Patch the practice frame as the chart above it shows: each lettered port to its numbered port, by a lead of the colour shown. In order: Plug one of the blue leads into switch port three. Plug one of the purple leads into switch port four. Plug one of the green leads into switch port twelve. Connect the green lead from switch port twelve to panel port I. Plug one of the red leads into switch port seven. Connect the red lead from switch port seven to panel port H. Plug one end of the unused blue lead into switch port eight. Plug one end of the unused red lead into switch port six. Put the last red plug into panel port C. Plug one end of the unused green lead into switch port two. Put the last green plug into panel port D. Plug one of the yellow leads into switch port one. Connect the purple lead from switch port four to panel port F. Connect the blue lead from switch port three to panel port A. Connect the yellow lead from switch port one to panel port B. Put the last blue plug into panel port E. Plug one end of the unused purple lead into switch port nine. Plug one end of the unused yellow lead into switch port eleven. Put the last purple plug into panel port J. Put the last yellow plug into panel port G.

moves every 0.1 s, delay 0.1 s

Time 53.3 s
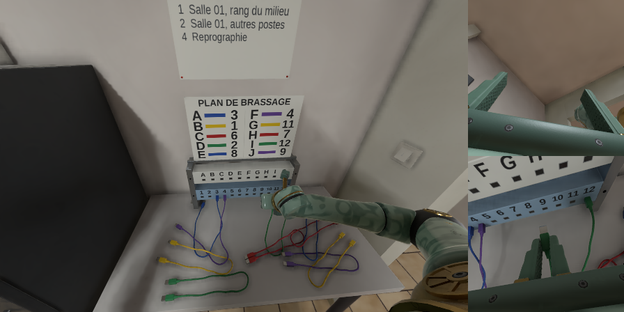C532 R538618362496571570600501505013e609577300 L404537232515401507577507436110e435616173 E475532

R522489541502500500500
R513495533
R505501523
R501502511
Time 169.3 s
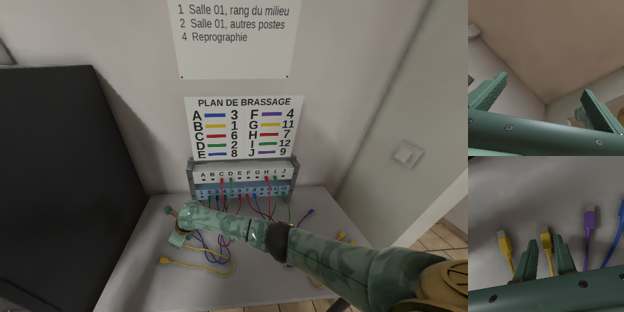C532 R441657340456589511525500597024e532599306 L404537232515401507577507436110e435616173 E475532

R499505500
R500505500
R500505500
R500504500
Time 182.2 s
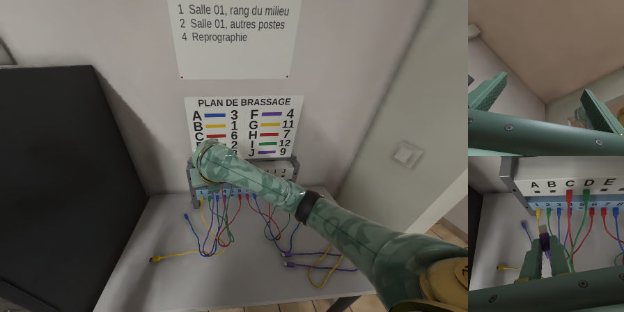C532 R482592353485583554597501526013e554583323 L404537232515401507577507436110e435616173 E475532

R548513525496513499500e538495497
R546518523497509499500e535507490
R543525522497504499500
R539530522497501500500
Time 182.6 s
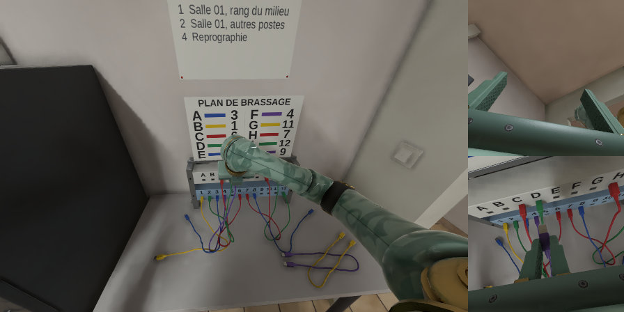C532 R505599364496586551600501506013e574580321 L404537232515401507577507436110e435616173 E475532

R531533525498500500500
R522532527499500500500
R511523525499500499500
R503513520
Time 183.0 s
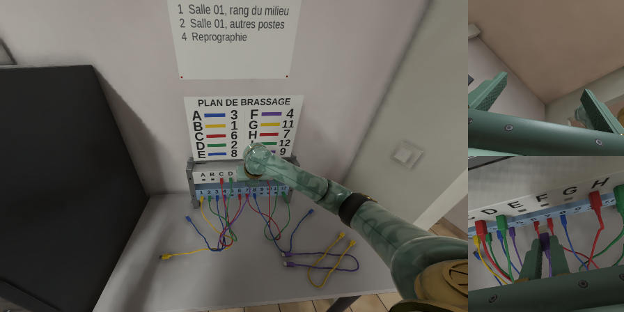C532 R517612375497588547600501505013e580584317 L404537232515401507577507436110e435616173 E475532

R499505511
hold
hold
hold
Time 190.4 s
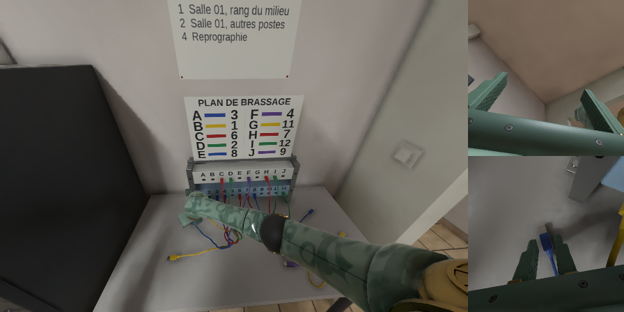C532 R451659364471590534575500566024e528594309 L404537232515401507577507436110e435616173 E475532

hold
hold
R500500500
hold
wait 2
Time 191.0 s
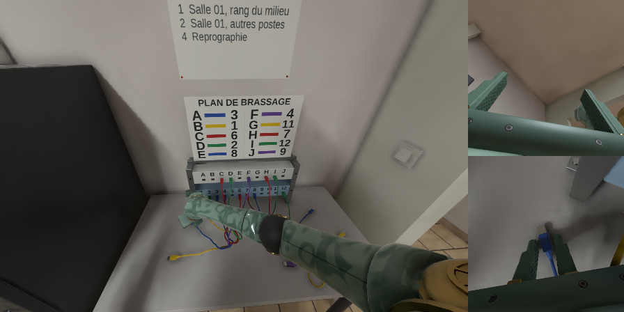C532 R451660364471590534575500566024e527594309 L404537232515401507577507436110e435616173 E475532

R500500499500500500476
hold
hold
R501499500
hold
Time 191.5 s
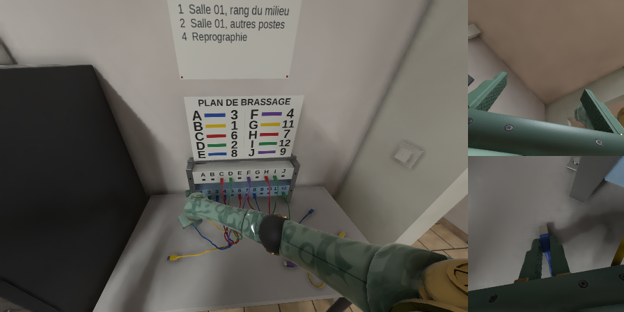C532 R451660364471590534575500566013e527594309 L404537232515401507577507436110e435616173 E475532

hold
R500500500
hold
hold
R500491500
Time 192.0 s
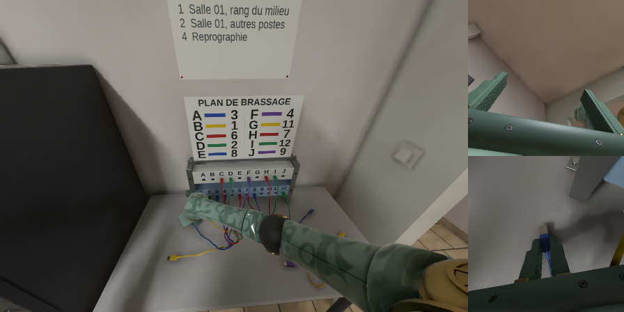C532 R451660364471590534575500566013e528594309 L404537232515401507577507436110e435616173 E475532

R500482500
R502471500e510495509
R503464500500502500500e512494511
R505460500500507500500
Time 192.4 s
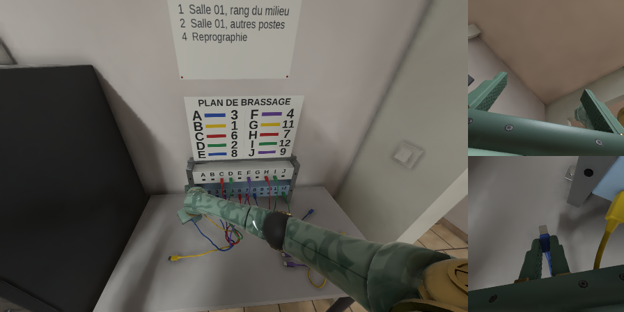C532 R452649364471589534576500565013e532592312 L404537232515401507577507436110e435616173 E475532

R508459500500512500500
R513460501500515500500
R517462501500517500500
R519463501501518500500
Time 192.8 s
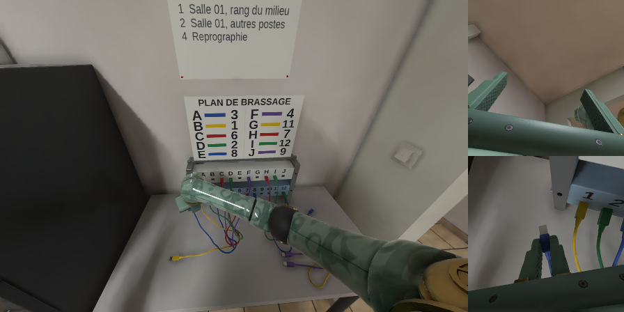C532 R457633364478589539587500549013e535591314 L404537232515401507577507436110e435616173 E475532

R520463502501518500500
R520464503501519500500
R519465506501519500500
R515474515501518500500
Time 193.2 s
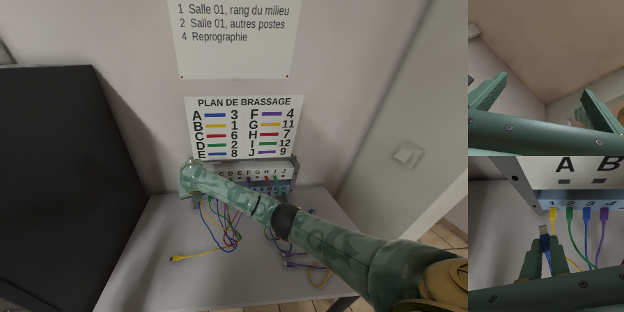C532 R465617366489588545597500524013e536590315 L404537232515401507577507436110e435616173 E475532

R511485524500516500500e491485507
R505495523500511500500e492485507
R501501517501506500500
R500502509501503500500
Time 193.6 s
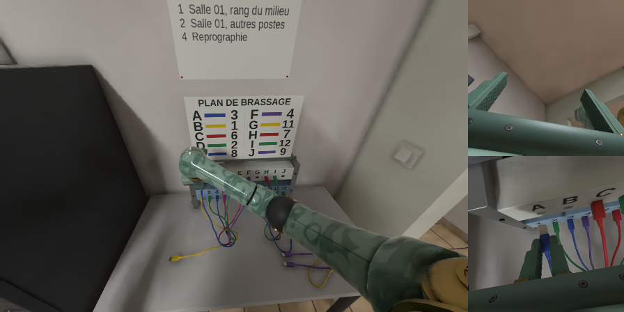C532 R468615374497588547600500507013e532585317 L404537232515401507577507436110e435616173 E475532

hold
hold
hold
hold
R500498500496500500500
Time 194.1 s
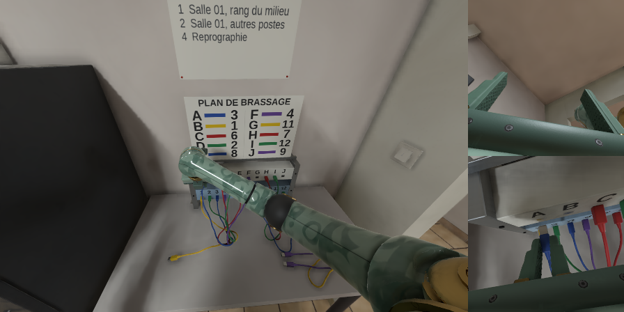C532 R468615375497588547600500506013e532585318 L404537232515401507577507436110e435616173 E475532

R500497501493500500500
R499497502493500500500
R500498503
R500498504
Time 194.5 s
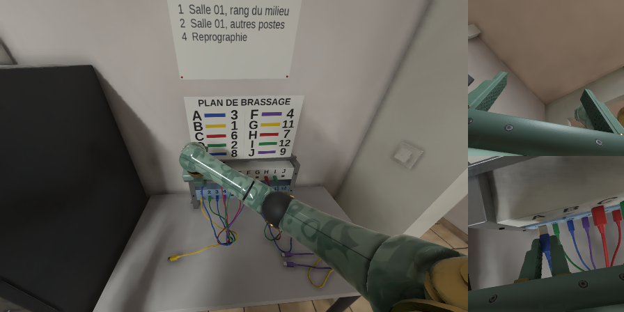C532 R467614376497592540600500506013e529582319 L404537232515401507577507436110e435616173 E475532

R500499505
R500499505
R500499505
R500500505
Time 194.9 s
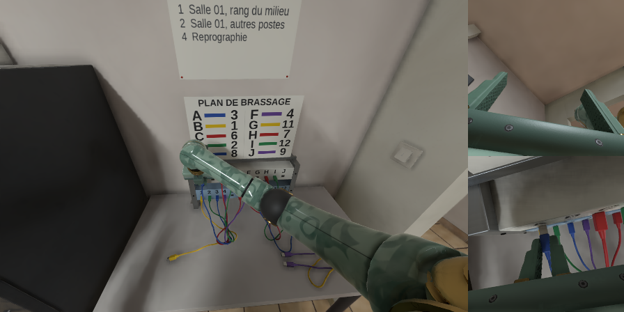C532 R467614378497592540600500506013e529580319 L404537232515401507577507436110e435616173 E475532

R500499504
hold
hold
R500498503
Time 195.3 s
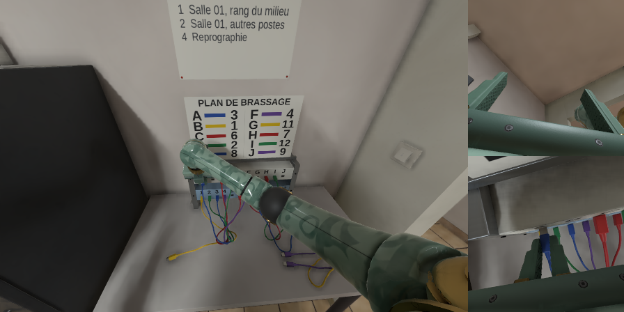C532 R467614379498592539600500506013e528580319 L404537232515401507577507436110e435616174 E475532

R500498504501500500500
R499498506
R499498508
R499498509
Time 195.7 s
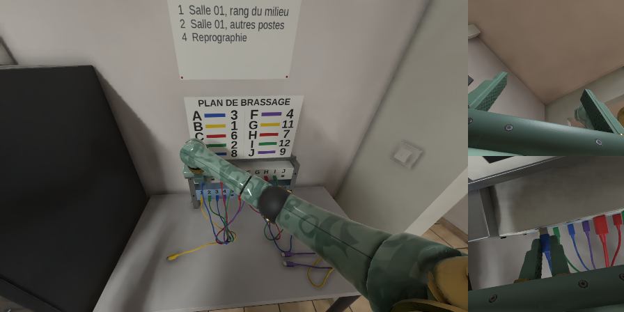C532 R467614380498593538600500506013e527579320 L404537232515401507577507436110e435616174 E475532

R499498510
R499498511
hold
R499498512
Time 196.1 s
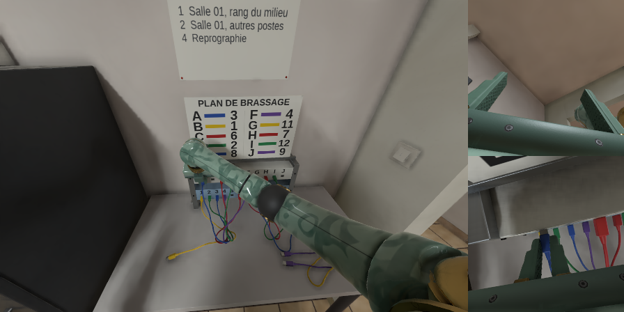C532 R467614381498593538600500506013e526578321 L404537232515401507577508436110e435616175 E475532

R499498513
hold
hold
hold
R499498513
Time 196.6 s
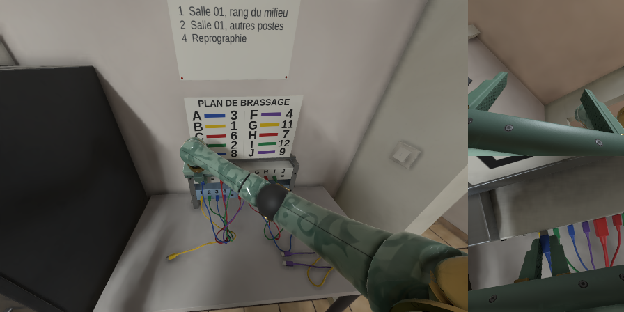C532 R467614381499593537600499506013e526577321 L404537232515401507577508436110e435616175 E475532

hold
hold
hold
R499498513503500501500
hold
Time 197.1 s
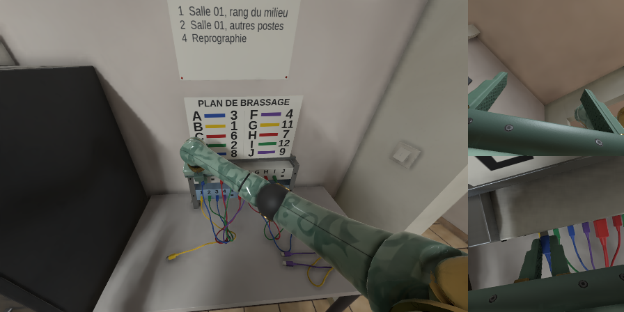C532 R467614381498593536600499506013e526577321 L404537232515401507577508436110e435616175 E475532

hold
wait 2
R499497513503500501500
hold
R499497513503500501500
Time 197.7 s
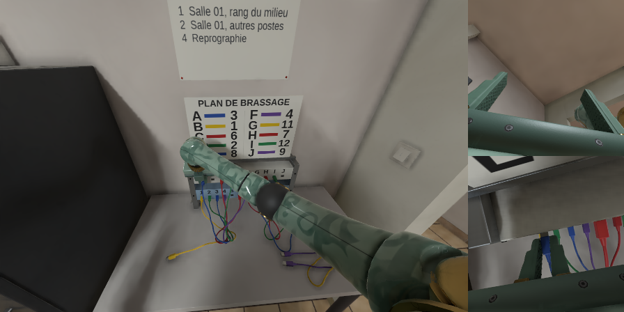C532 R467614382498594535600499506013e525576321 L404537232515401507577508436110e435616175 E475532

hold
hold
hold
R499497512503500501500
R499497513
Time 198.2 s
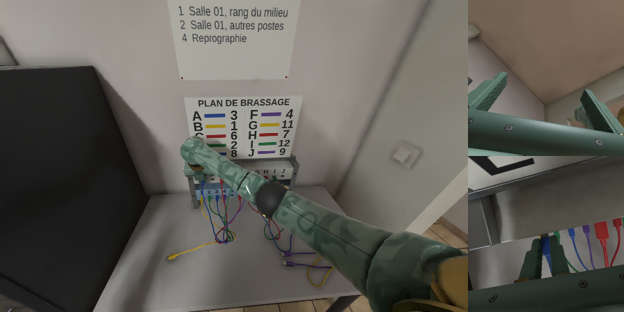C532 R467614382498594535600499506013e525576321 L404537232515401507577508436110e435616175 E475532

hold
hold
R499497512
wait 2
R499497512503500501500
R499497513
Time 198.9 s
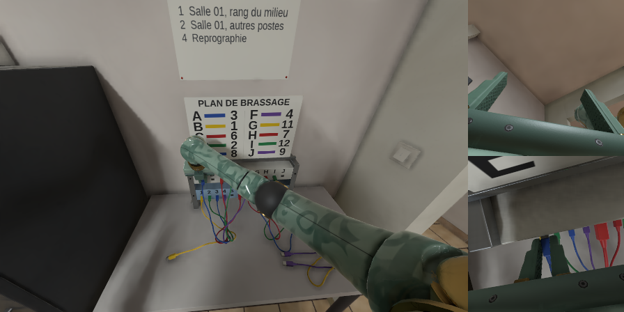C532 R467614382498594534600499506013e525575321 L404537232515401507577508436110e435616175 E475532

hold
hold
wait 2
R499497512503500501500
R499496513
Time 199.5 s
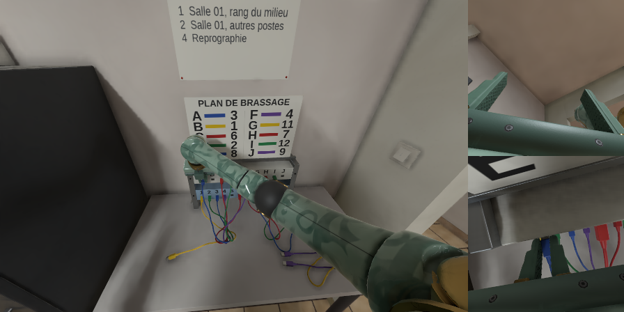C532 R467614382498594533600500506013e524575321 L404537232515401507577508436110e435616175 E475532

hold
hold
hold
R500499506
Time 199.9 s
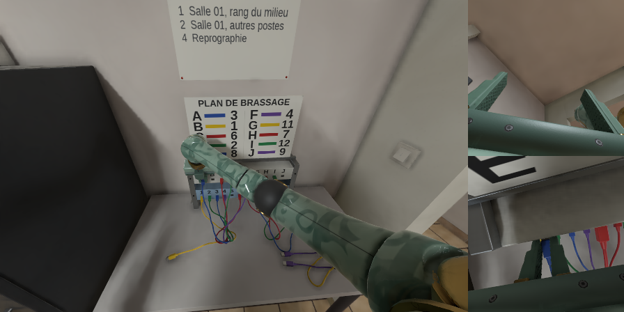C532 R467614383498595532600500506013e524574321 L404537232515401507577508436110e435616175 E475532

R501500501
R501501500
R500501501
R500500502
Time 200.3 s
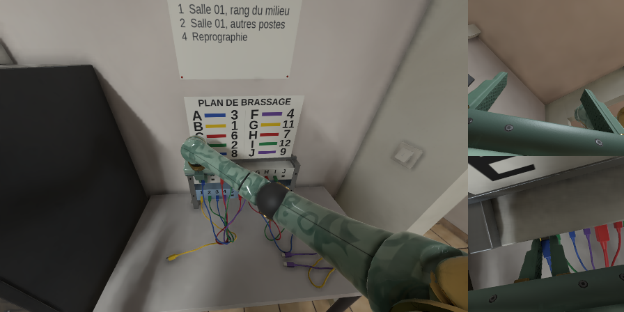C532 R467614381498593536600500506013e526577320 L404537232515401507577507436110e435616173 E475532

R500500503
hold
hold
R500500501500500500510
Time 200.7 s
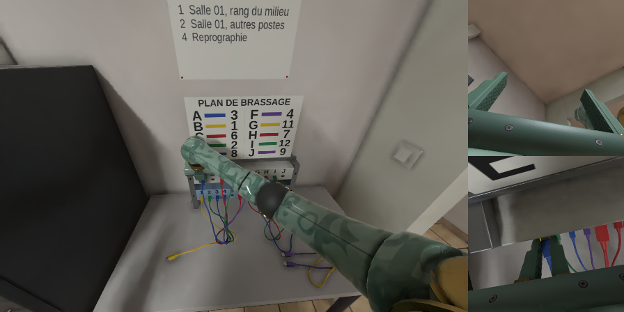C532 R467614382498593536600500506013e526576320 L404537232515401507577507436110e435616174 E475532

R500500500501500500504
R500501498503500501500
R501502497505500501500
R501503496506500501500
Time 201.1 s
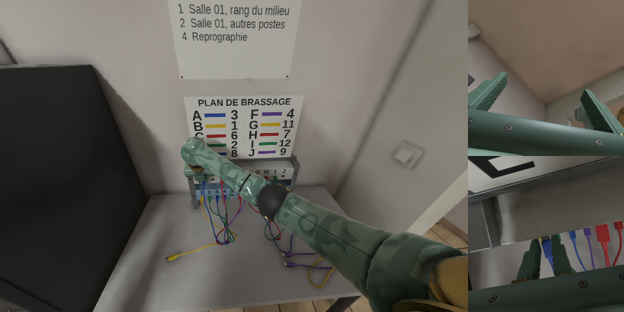C532 R467614381497592539600500506017e528579320 L404537232515401507577507436110e435616173 E475532

R500503496506500501500
R500502498504500500500
hold
hold
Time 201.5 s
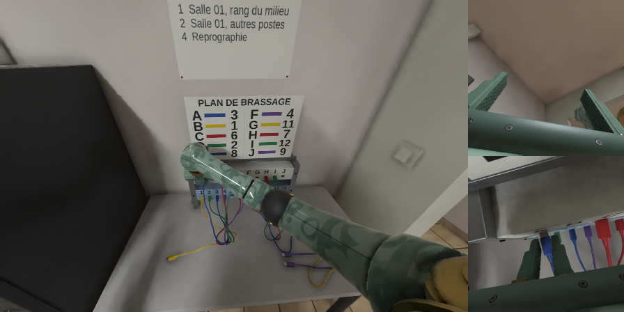C532 R467615380497589545600500506017e530582319 L404537232515401507577507436110e435616173 E475532

R500500500500500500483
hold
hold
hold
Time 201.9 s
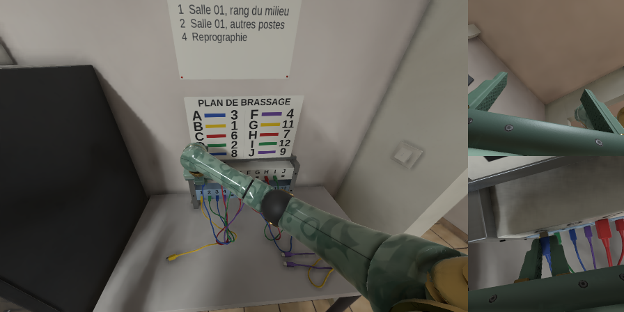C532 R467615380497589545600500506013e530581319 L404537232515401507577507436110e435616173 E475532

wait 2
R500499500497500500500
R500499500495500500500
R500499501495500500500
R500499502497500500500
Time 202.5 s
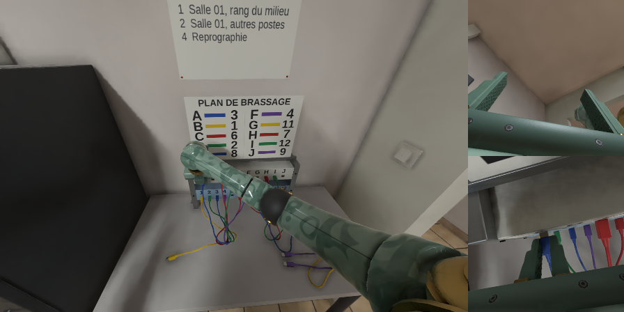C532 R467615380497592540600500506013e528580319 L404537232515401507577507436110e435616173 E475532

R500499503
R500500504500500500500
hold
hold
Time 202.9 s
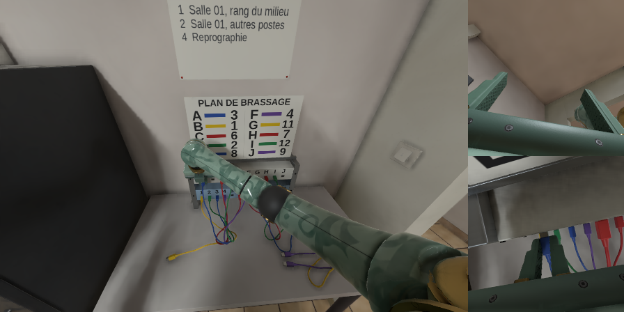C532 R467615381497593538600500506013e527579320 L404537232515401507577507436110e435616174 E475532

hold
R500500505
R500500506
R500500508
R500500509
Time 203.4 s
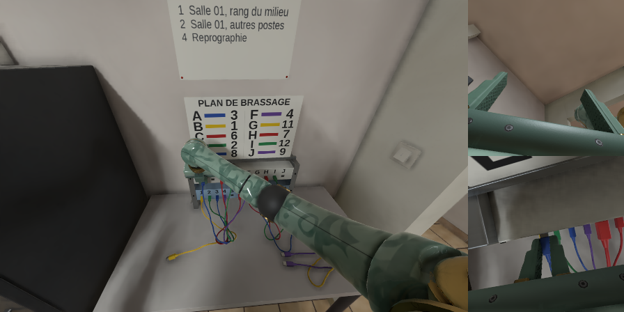C532 R467615381497593537600500506013e527578320 L404537232515401507577507436110e435616174 E475532

R500500510
R500500511
R500500512
R500500512
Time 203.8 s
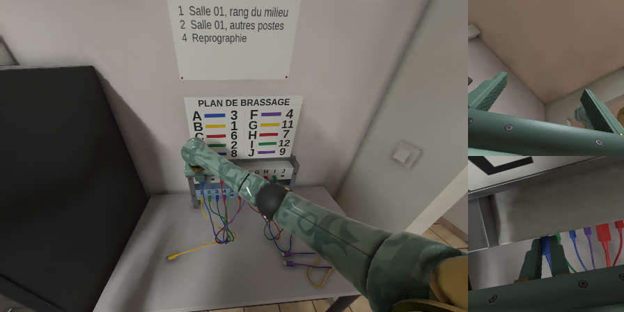C532 R467615383497593536600500506013e526577321 L404537232515401507577507436110e435616174 E475532

R500500510
hold
R500500511
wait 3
R500500505501500500500
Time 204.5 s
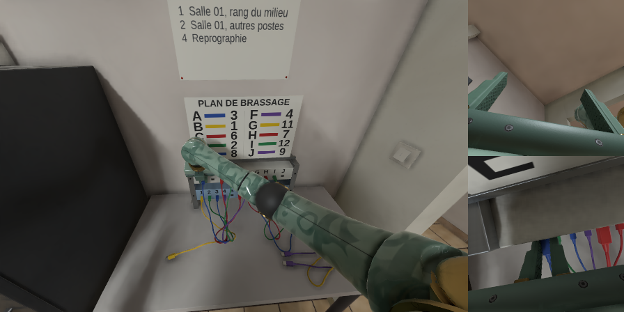C532 R467615383498593536600500506013e525576321 L404537232515401507577508436110e435616175 E475532

R501500499500500500500
R501500498
hold
hold
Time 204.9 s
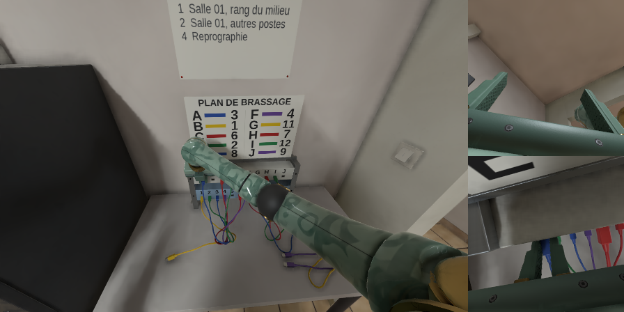C532 R467615382497593536600500506013e526577320 L404537232515401507577507436110e435616173 E475532

hold
R500500499500500500511
R500498499
R500491494500498500500
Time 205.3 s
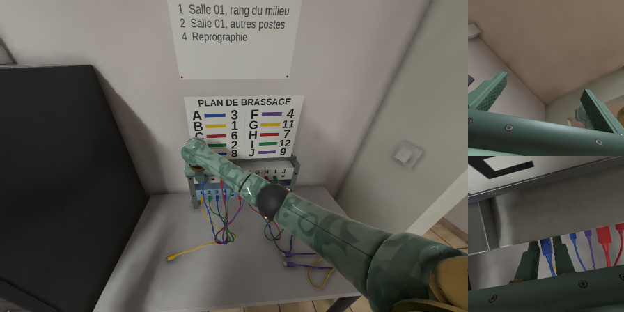C532 R467615382497593537600500507024e526578320 L404537232515401507577507436110e435616173 E475532

R499482486500494500500
R496474476500485500500e512505502
R492469468501476500500
R487473461501470500500
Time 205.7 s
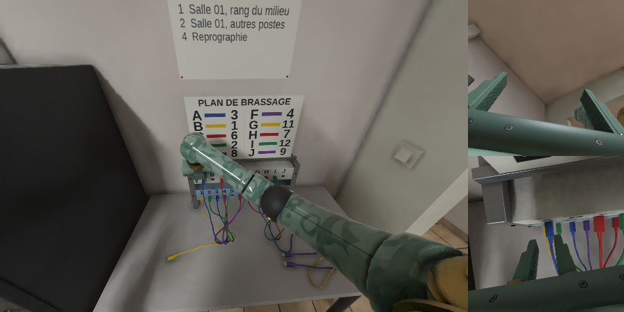C532 R465605373489593536596501527024e531580320 L404537232515401507577507436110e435616173 E475532

R482482456501468500500
R479497455501467500500
R479512455501467500500
R481525459501467501500
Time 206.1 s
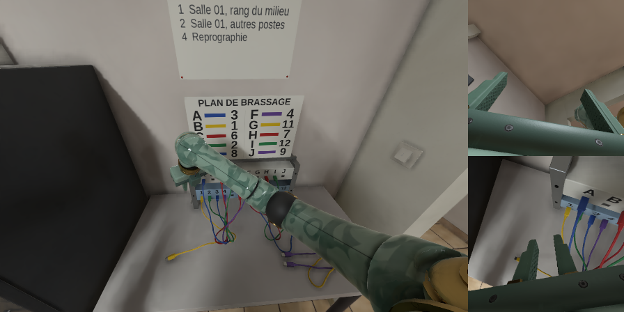C532 R458602357475592530577500563024e532583319 L404537232515401507577507436110e435616173 E475532

R483533464501467501500
R485540469500466501500
R487542472500467502500
R488544475500467502500
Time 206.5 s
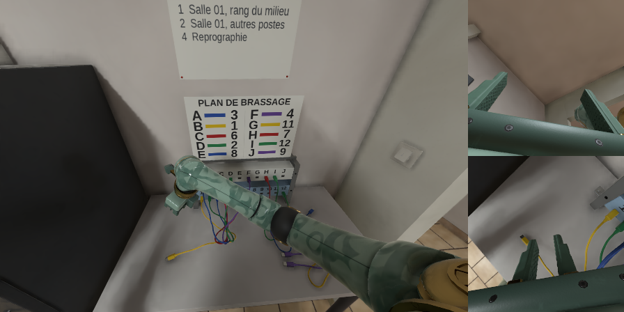C532 R451616342462591516539500592024e535592314 L404537232515401507577507436110e435616173 E475532

R489545477500467502500
R490546479500467502500
R491546480500468502500
R492545482500470501500
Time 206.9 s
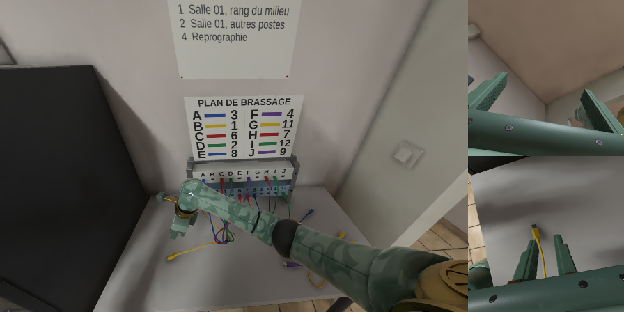C532 R446639331457590493485501599024e535599307 L404537232515401507577507436110e435616173 E475532

R493542486500475501500
R495533490500484501500
R498523494501492501500
R500511498
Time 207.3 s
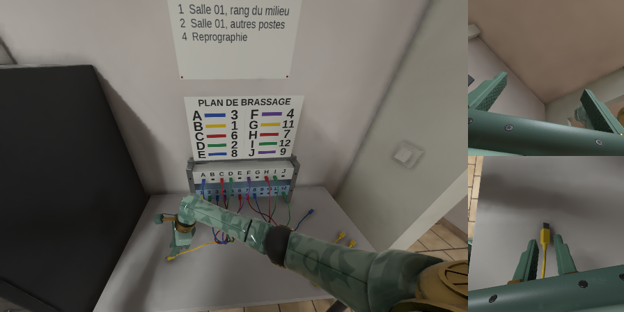C532 R444652327459590482461501592024e531600305 L404537232515401507577507436110e435616173 E475532

hold
hold
hold
hold
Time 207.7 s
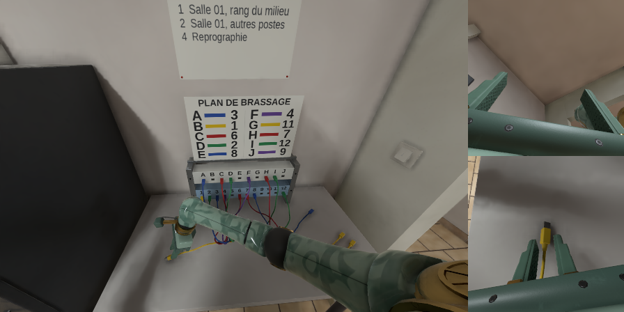C532 R443654327459590482460500592024e531600304 L404537232515401507577507436110e435616173 E475532

R500499499500503500500
R500499499500507500500
R499499498499510500500
R499499498499513500500
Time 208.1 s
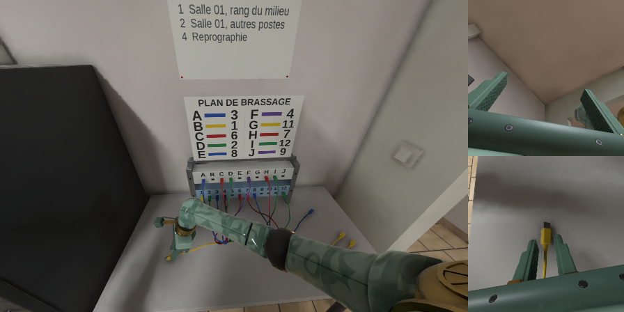C532 R443654327458590485466500594024e531601303 L404537232515401507577507436110e435616173 E475532

R499498498500515500500
R499498498500514500500
R499499499500511500500
R500500499500508500500
